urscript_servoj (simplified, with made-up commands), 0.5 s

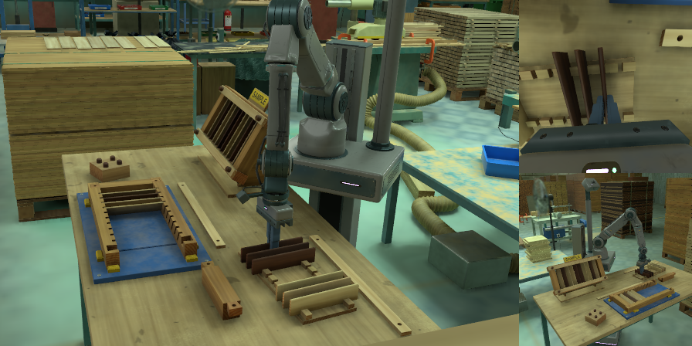R joints 5 42 8 125 -22 14 61, 456 19 45, 0 1 -100, -63 -78 -1, 6. Torso joints 613. Base. Camera 1730 534 754, -86 -38 -35, -42 91 4
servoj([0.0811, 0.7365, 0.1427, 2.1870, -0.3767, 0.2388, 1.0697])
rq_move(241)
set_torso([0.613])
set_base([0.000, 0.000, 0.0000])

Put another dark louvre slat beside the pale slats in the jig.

servoj([0.1054, 0.6825, 0.1716, 2.1982, -0.3609, 0.2847, 1.0536])
rq_move(255)
set_base([0.000, 0.000, 0.0003])
